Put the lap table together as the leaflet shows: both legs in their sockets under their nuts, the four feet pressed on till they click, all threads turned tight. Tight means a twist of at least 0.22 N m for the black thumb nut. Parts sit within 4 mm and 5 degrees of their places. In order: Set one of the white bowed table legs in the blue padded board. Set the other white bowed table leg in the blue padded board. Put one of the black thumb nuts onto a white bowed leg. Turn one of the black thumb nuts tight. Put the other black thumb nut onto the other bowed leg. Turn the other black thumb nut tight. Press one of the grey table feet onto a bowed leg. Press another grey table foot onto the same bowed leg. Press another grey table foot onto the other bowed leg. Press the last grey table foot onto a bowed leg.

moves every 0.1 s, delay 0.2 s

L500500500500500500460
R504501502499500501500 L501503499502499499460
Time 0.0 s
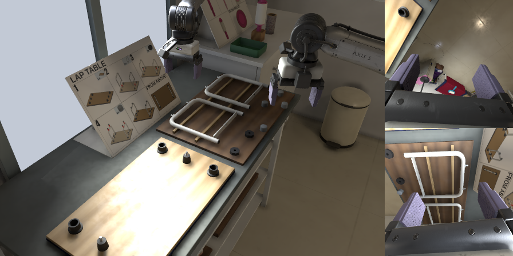C537 R491635499500600497408501538094e511581579 L565619432499600501600501499094e643584410

R510502506498500502500 L502508497505498499460
R522504512495500503500 L505517493510494499500
R534507518491500504500 L508527488516490500500
R543509523488500505500e531494542 L512534484518485501460
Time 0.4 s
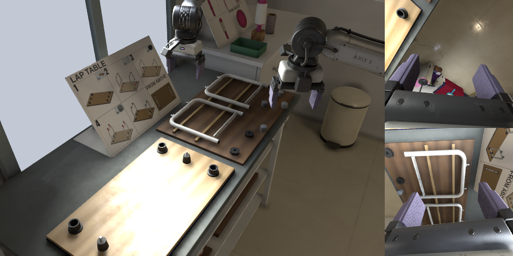C537 R496636501497600493408500538094e513579584 L566623430499600509600500503086e646587410

R547509525488500506500 L515537482516479502460
R547509525488500506500 L518537479513475503468
R547509525487500506500 L519537477510472504500
R544508524488500505500 L520537476509471504500
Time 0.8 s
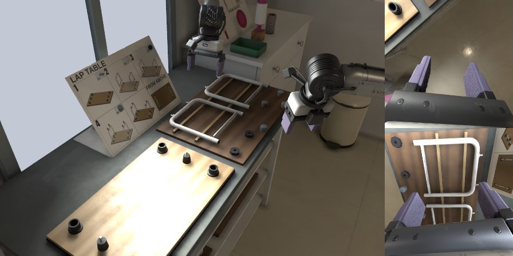C537 R515640512490596476408500538094e529578603 L572638423490594531595500532054e658597413

R538507521490500504500e567506529 L521536478509471505500
R524504513493500503500e554508517 L521535478508472507500
R511502505e527505506 L523534479508473508500
L521531481508475509500
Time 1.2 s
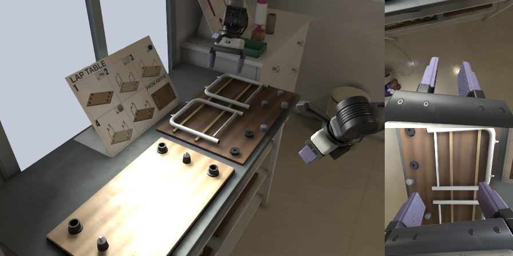C537 R530642521484591461408500539094e554580616 L581653413468588534573500569036e675606418

R498500500 L517526485507479509500
L513517491504486507500e521507510
L506507496
hold
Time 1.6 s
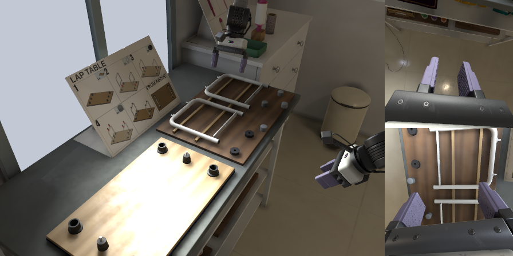C537 R530642522484591461408500538094e556580617 L589665407448580530549499587036e687611425

hold
hold
hold
L500500500
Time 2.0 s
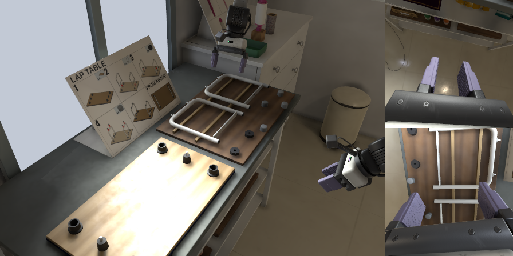C537 R530642522484591461408500538094e556580617 L589665407447579529548500588036e688611425

B500500496
B500500490
B500499483
B500498477
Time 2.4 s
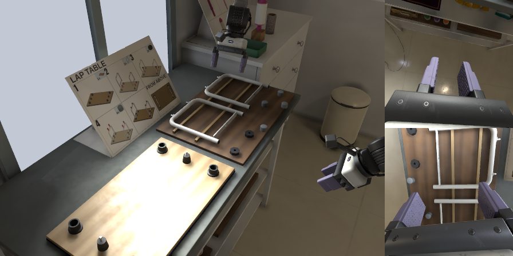C537 R530642523483591461408500540094e557580618 L588665408447579530549500587036e687611424

B500498470
B500498464
B500498458
B500498452
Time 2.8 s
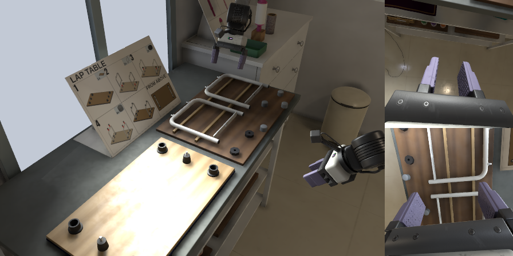C537 R531642533480591463412500547094e565580625 L578665413450579534557500583036e678611421

B501497446
L500500500 B501497441
B500496437
B501496433
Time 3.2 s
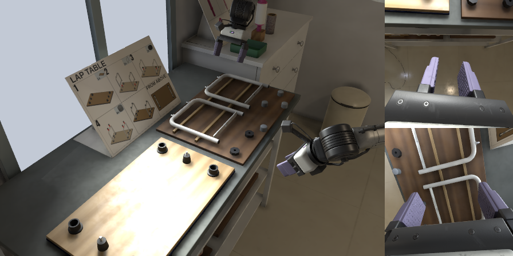C537 R533642550475591466420500561094e582580635 L561665424456579542569500573036e661611416

B502496428
B502495425
B502495422
B502495419
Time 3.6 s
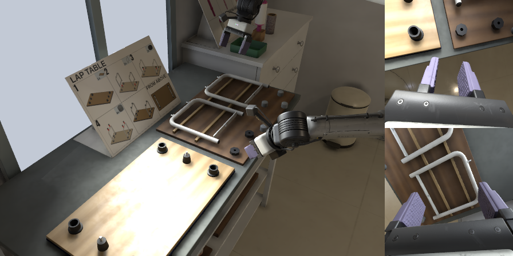C537 R540642571468591472435500576094e606580645 L541665442466580550583500556036e637611414

B503495417
B503495415
B503495415
B504496415
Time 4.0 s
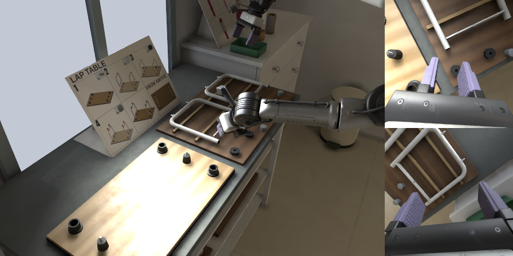C537 R554642594462591481456500590094e636580649 L523665469479580557594500534036e609611418

B505496414
B504496414
B504496416
B505497418
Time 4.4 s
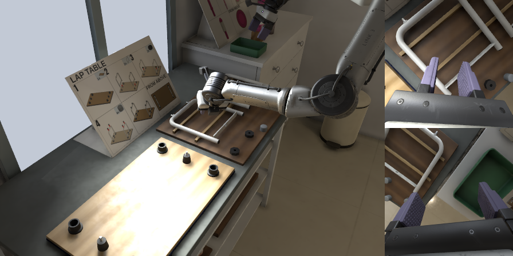C537 R573642613459591491480500598094e667580645 L511665500494580560600500509036e581611429

B505498420
B504498423
B504498426
R501500500 B504498429
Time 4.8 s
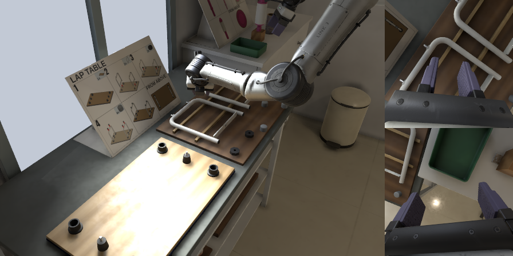C537 R595642625458591501504500600094e693580634 L507665530509580560599500485036e559611444

B504499433
B504500438
B503499443
B502499448
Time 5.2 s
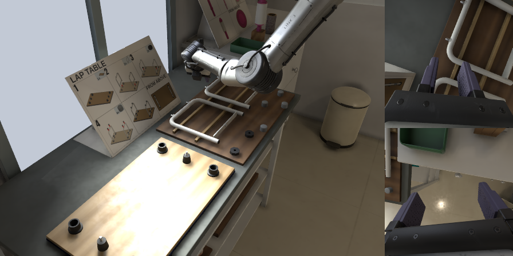C537 R615642630459591510524500597094e713580619 L510665555521579557594500465036e542611461

B502500454
B502500460
B501500466
B500500472
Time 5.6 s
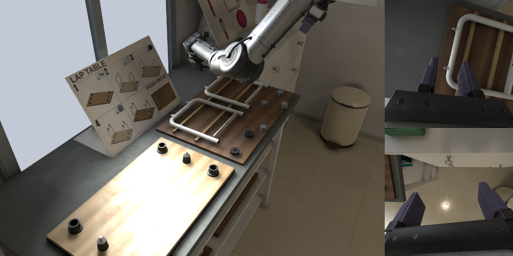C537 R629642631461591516538500593094e724580607 L515665572529580553588500453036e534611474

B500500478
B500500485
B500500492
hold
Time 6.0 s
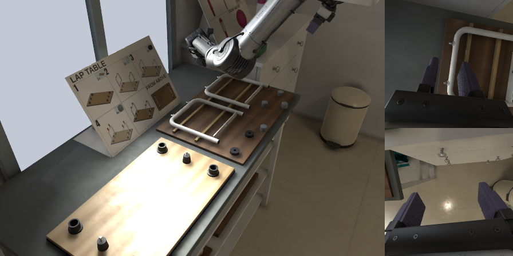C537 R637642631462591518544500590094e730580600 L519665579532580551585500447036e530611480

hold
hold
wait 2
L503505499500500500497
L507511498500499500500
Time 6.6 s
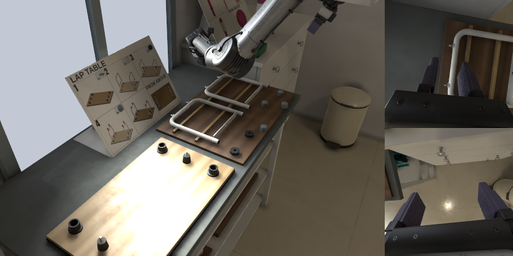C537 R637642631462591519544500590094e730580599 L519665580533579551584500446036e530611481

L512519497500498500500
L514525497500498500500
L511527498
L506526499
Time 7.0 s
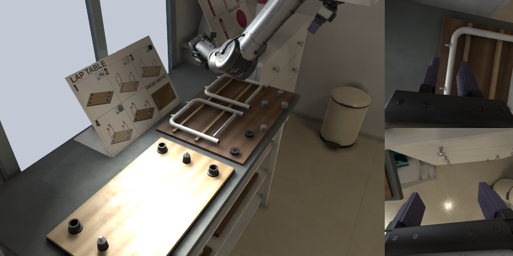C537 R637642631462591519544500590094e730580599 L523672579532579552585500448033e534614480

L503525501
L502524501
L501521502
L500517501
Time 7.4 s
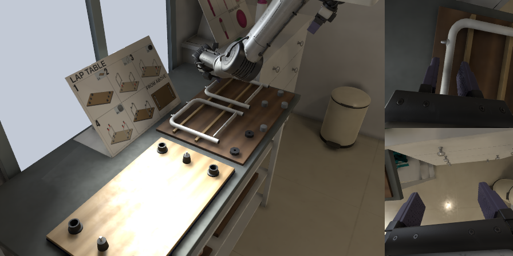C537 R637642631462591519544500590094e730580599 L525683579532579552585500448033e538616484

L500509501
hold
hold
L500500500500499500467
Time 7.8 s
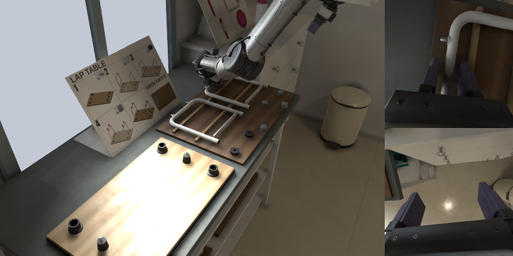C537 R637642631462591519544500590094e730580599 L525688579531579552585500448033e539617487

hold
hold
hold
hold
hold
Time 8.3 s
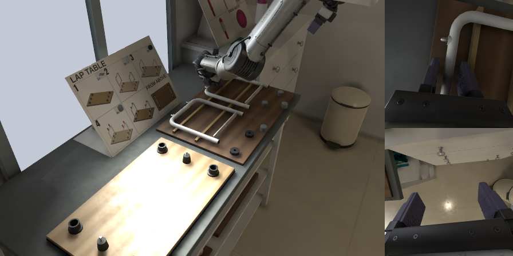C537 R637642631462591519544500590094e730580599 L525688579531579552586500449029e540617487

hold
hold
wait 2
L501494499
L502487498
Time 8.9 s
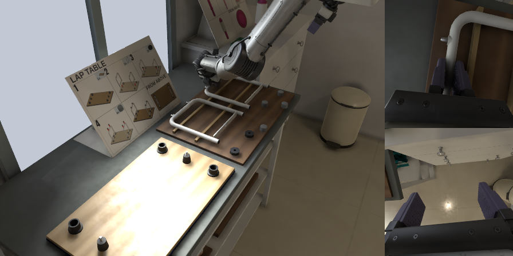C537 R637642631462591519544500590094e730580599 L525688580531579552586500449016e540617487

L503475497
L505464497e489494481
L507456496
L508454494
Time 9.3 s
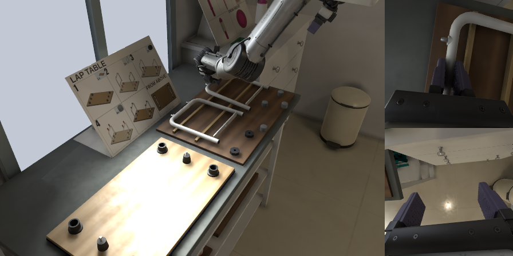C537 R637642631462591519544500590094e730580599 L526680579530579553586501449016e537616481

L512453492
L516452491500501500500
L519454489503501505500
L520458487506500509500
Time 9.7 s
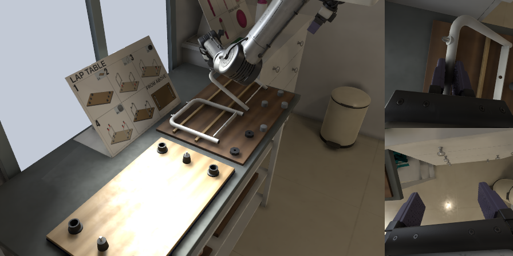C537 R637642631462591519544500590094e730580599 L531660576530580552586501449016e534613471

L521463486510500514500
L520465488513500518500e509500473
L516463490513500520500e510500476
L510461490512499519500e511500479
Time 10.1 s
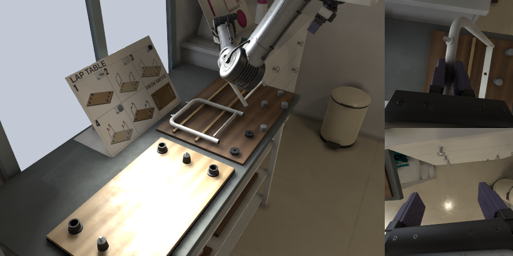C537 R637642631462591519544500590094e730580600 L539643570516578561584522450016e537613460

L495463488510496516500e507498481
L480468485507492512500e501494481
L464474481503488507500
L454479479501485504500
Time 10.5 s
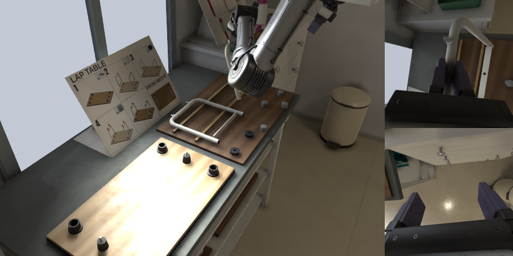C537 R637642631462591519544500590094e730580599 L541627565493569572576551459016e540612451

L451481477500484503500e502495485
L451481477499484503500e509502491
L451481477499484503500e509503494
L450481477499484503500e508503498
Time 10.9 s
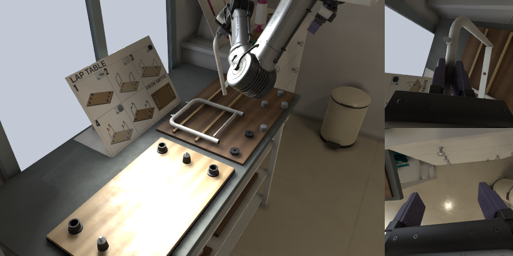C537 R637642631462591519544500590094e730580600 L522618555473567569579556476016e541609445

L450482475499484503500e505503500
L453483474499484502500e501500498
L459486468499487501500e506500494
L464489461499490501500
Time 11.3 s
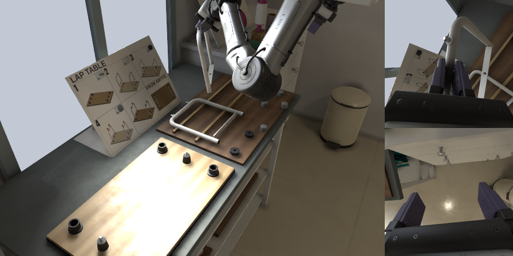C537 R637642631462591519544500590094e730580599 L501610544455567559580560494016e543610444

L472495455499493501500
L475497450500495501500
L477497449500496500500
L478497449500496500500e510473459
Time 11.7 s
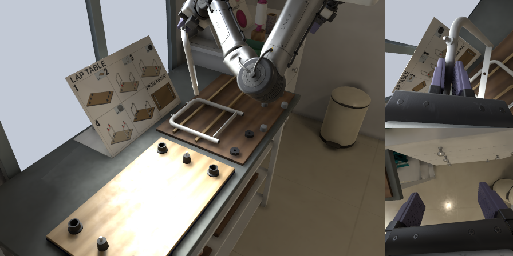C537 R637642631462591519544500590094e730580599 L488606527447566552579561504016e547604431

L478496449500496500500e512472462
L478497448500496500500e514474467
L478497448499496501500e515476472
L478497449499495501500e515479476
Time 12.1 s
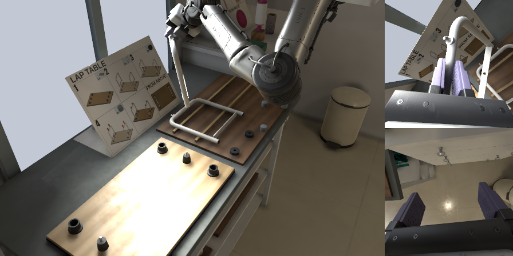C537 R637642631462591518544500590094e730580600 L479605504444566550579560509016e553593415

L477496449500495500500
L477497449500496500500
L478497449500496501500
L478497449500496500500e510487488
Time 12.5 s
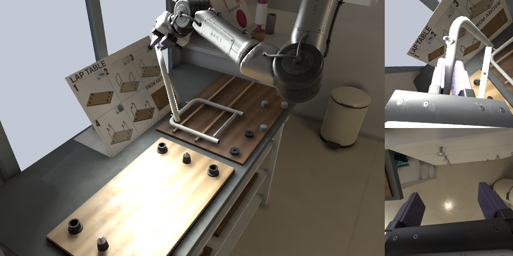C537 R637642631462591519544500590094e730580600 L470604482441566546578560514016e559585407

L478497448500496500500e507486489
L478496448500496501500
L480499448500494501500
L482503448500492501500
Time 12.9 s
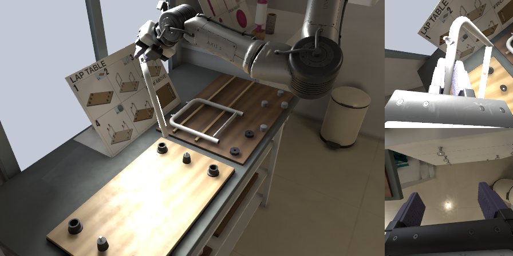C537 R637642631462591519544500590094e730580599 L461603459438565543577561519016e563580402

L486507447499489501500e509502499
L489510445499486502500e511504499
L491512445500485503500e511506501
L491513445500485503500e509507502
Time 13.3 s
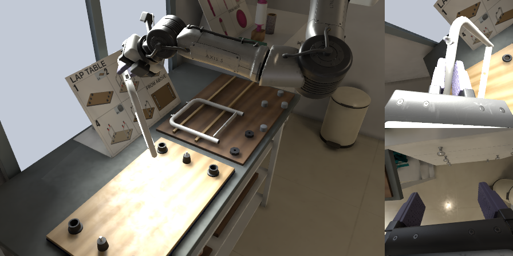C537 R637642631462591519544500590094e730580599 L455604436431564534573562528016e567580402

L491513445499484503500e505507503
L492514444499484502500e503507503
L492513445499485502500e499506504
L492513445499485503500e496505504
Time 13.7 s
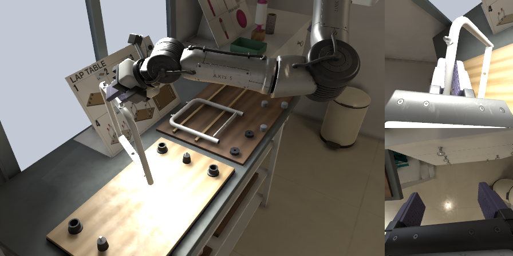C537 R637642631462591519544500590094e730580599 L452610412423561517562566543016e569583403

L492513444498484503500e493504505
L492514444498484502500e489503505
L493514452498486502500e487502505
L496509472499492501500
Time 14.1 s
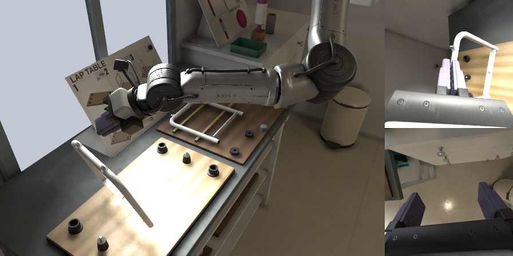C537 R637642631462591519544500590094e730580599 L449616388419558498548569554000e566585405

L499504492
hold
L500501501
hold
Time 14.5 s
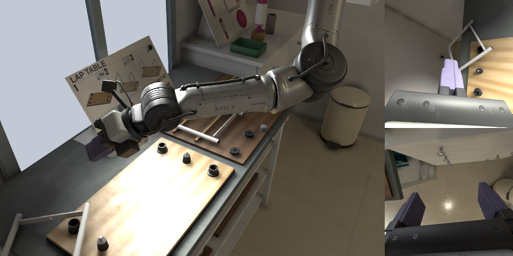C537 R637642631462591519544500590094e730580599 L448619378419557490542570558000e564585405

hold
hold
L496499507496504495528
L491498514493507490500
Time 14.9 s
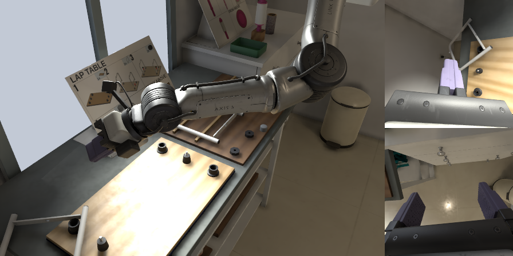C537 R637642631462591519544500590094e730580599 L448619378419557490542570558000e564585405

L488497517491509489500
L489498517491509489500
L491499517491509488500
L490498517491509488500
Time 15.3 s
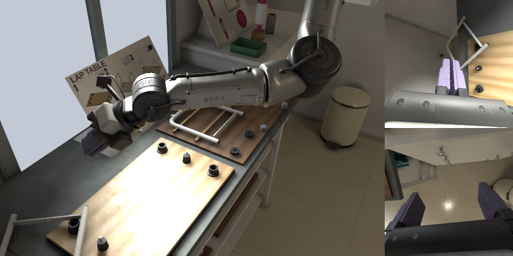C537 R637642631462591519544500590094e730580599 L444618383426567492556569546012e557579403

L489498517492508488500
L489498517492508488500
L490498517491509488500e476476502
L491497515492508489500
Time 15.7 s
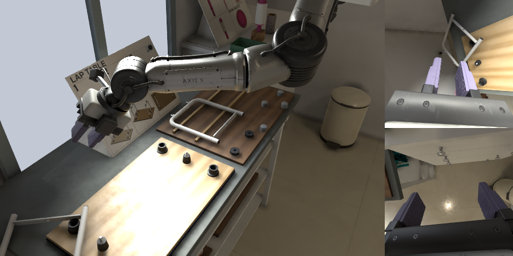C537 R637642631462591519544500590094e730580599 L440618390438578491573561530028e548570403

L494498509495505494500
hold
hold
hold
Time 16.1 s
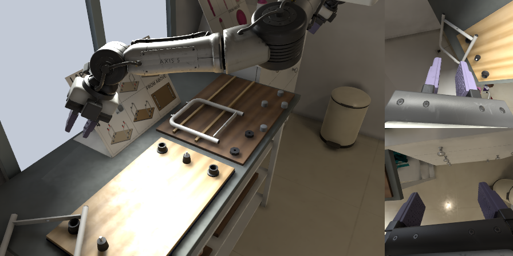C537 R637642631462591519544500590094e730580599 L436617395447584489583554517028e541564404

hold
R500503500e500503500 L500502500e499501500
R500508500e500508500 L501507500e499506500
R500513500e500513500 L500513500e500513500
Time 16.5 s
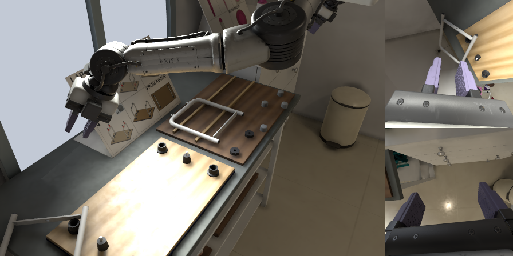C537 R637642631462591519544500590094e730580599 L437617395447584489583554517028e542565404

R500517500e500517500 L500517500e499518500
R500521500e500521499 L500522500e499520501
R500524500e499522499 L500525500e499521501
R500523500e500521500 L500522500e499521501
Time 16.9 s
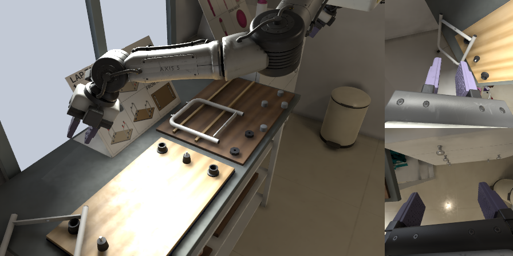C537 R637649631462591519544500590094e730587599 L437623395447584489583554517028e541571404

R500521500e500521500 L500521501e499521501
R500521500e500521500 L500521501500500499500e499521500
R500521500e500522500 L500521500e499521500
R500521500e500521500 L500521500e500521500
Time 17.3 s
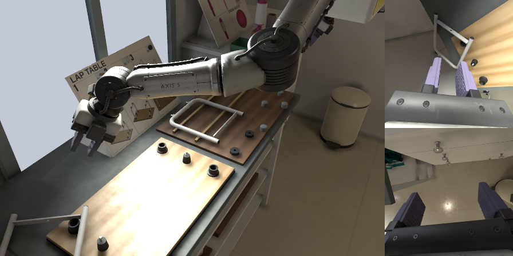C537 R637659631462591519544500590094e730596599 L437633395447584489583554517028e541581404

R500520500e500520500 L500520500e501521500
R500520500e500520500 L500521500e501521500
R500520500e500520500 L500520500e501520499
R500520500e500521500 L500520500e501520499
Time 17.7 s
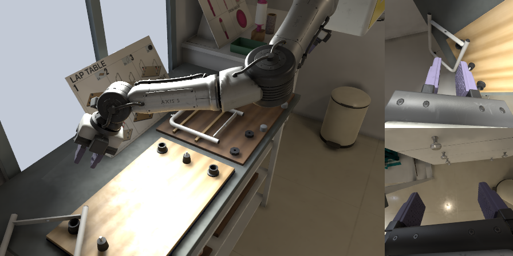C537 R637668631462591519544500590094e730605599 L437642395448585489583553517028e541590404

R500521500e500521500 L500521500e500521500
R500522500e500521500 L500522500e500522500
R500521501e500521500 L500521500e500521500
R500520500e500521500 L500520500e501521500
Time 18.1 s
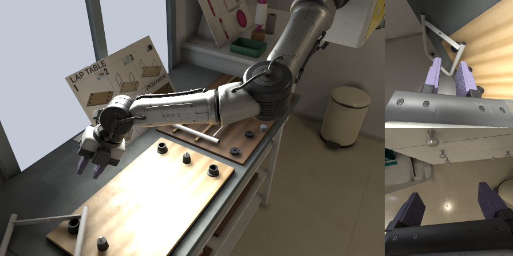C537 R637677631462591519544500590094e730615599 L437652395448585489583553517028e541599404

R500520500e500520500 L500520500e500521500
R500520500e500520500 L500520500e500520500
R500520500e500520500 L500521500e500520500
R500520500e500520500 L500520500e500520500
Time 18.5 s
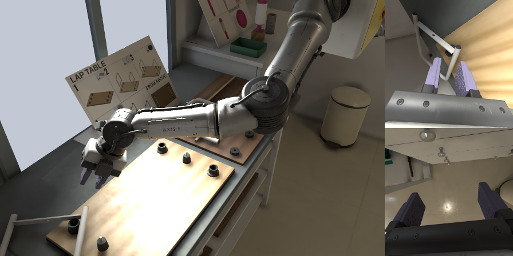C537 R637686631462591519544500590094e730623599 L437660395448585489583553517028e541608404

R500519500e500520500 L500519500e501519499
R500516500e501519501 L500516500e501519498
R500511500e502514502 L500511500e501515498
hold
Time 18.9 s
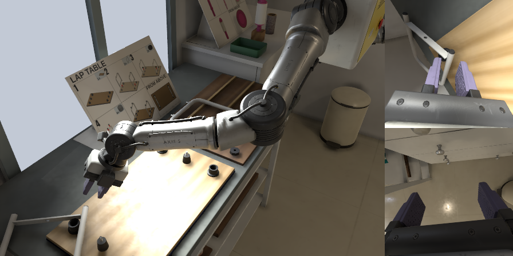C537 R637694631462591519544500590094e730632599 L437669395448585489583553517028e541616404

hold
hold
R500502500
hold
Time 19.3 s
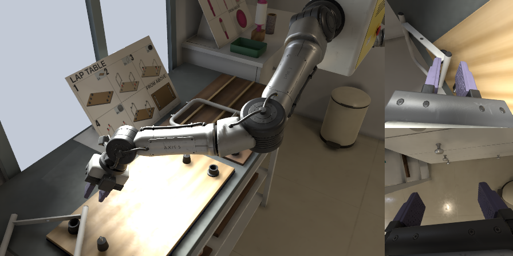C537 R637696631462591519544500590094e730633600 L437670395448585489583553517028e541618404

L500501500
L496508499
L490516497
L487519497
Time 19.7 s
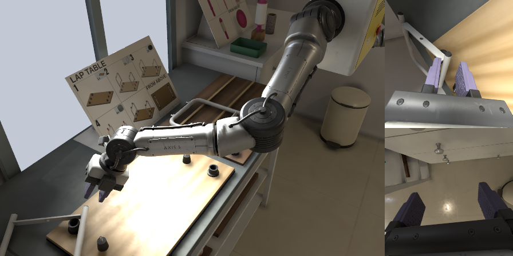C537 R637696631462591519544500590094e730634600 L437671395448585489583553517028e540618404

L488518498
L491516498
L492514498500500501500
L493512498
